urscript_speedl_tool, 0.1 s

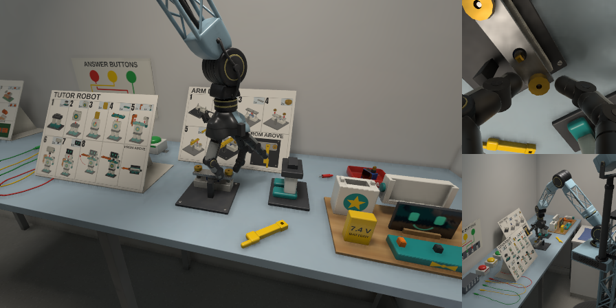R -6 294 552, 4 100 4, 76 -5 65, 37, tips 0 -31 176, 30 124 158, 0 29 178, -30 124 157. Base. Camera 369, 0 41 91, 100 0 0

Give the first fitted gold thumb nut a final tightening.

speedl(in_tool([0.000, 0.002, -0.034, 0.00, 0.00, 0.00]), a=5)
rq_move(195)
set_thumb([0.000, 0.000, 0.000])
set_index([0.000, 0.000, 0.000])
set_middle([0.000, 0.000, 0.000])
set_ring([0.000, 0.000, 0.000])
set_base([0.000, 0.000, 0.00])
